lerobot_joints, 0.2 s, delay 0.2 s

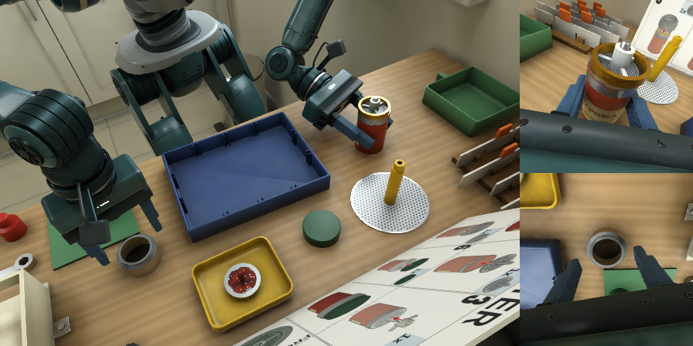R joints 102 64 -110 93 -85 80 -150, 473 -377 59, 1 1 -100, -5 -100 -1, 72. L joints 100 -1 -141 99 -155 83 142, 565 51 38, 94 14 -30, 14 -99 -1, 50. Torso joints 379. Camera 833 -381 496, -55 37 -75, 64 76 -10
{"right_j1.pos": 101.5, "right_j2.pos": 63.9, "right_j3.pos": -110.1, "right_j4.pos": 93.1, "right_j5.pos": -85.1, "right_j6.pos": 79.5, "right_j7.pos": -149.6, "right_grip.pos": 65, "left_j1.pos": 100.4, "left_j2.pos": -0.9, "left_j3.pos": -140.7, "left_j4.pos": 99.2, "left_j5.pos": -155.3, "left_j6.pos": 82.9, "left_j7.pos": 141.5, "left_grip.pos": 46, "t1.pos": 378.6}

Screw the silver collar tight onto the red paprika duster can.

{"right_j1.pos": 99.9, "right_j2.pos": 63.6, "right_j3.pos": -110.4, "right_j4.pos": 92.7, "right_j5.pos": -85.8, "right_j6.pos": 77.9, "right_j7.pos": -149.5, "right_grip.pos": 65, "left_j1.pos": 100.4, "left_j2.pos": -0.9, "left_j3.pos": -140.7, "left_j4.pos": 99.2, "left_j5.pos": -155.3, "left_j6.pos": 83.0, "left_j7.pos": 141.5, "left_grip.pos": 35, "t1.pos": 378.6}
